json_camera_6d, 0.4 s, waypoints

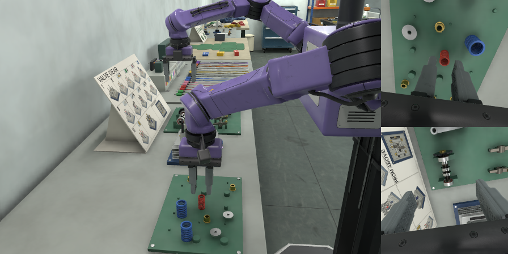R -39 -188 1232, 3 92 39, 99 3 -14, 94. L 26 146 767, 3 92 39, -99 -3 14, 26. Base. Camera 496, -3 -92 -39
{"right": {"position": [-0.039, -0.188, 1.232], "rotation": [0.140, -0.389, 0.910, 0.990, 0.028, -0.140], "gripper": 0.094}, "left": {"position": [0.026, 0.146, 0.767], "rotation": [-0.136, 0.393, -0.909, -0.990, -0.030, 0.135], "gripper": 0.026}, "base": [0.000, 0.000, 0.000]}

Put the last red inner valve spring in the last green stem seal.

{"right": {"position": [-0.039, -0.188, 1.232], "rotation": [0.140, -0.390, 0.910, 0.990, 0.028, -0.140], "gripper": 0.094}, "left": {"position": [0.027, 0.172, 0.780], "rotation": [-0.144, 0.391, -0.909, -0.989, -0.030, 0.144], "gripper": 0.026}, "base": [0.000, 0.000, 0.001]}
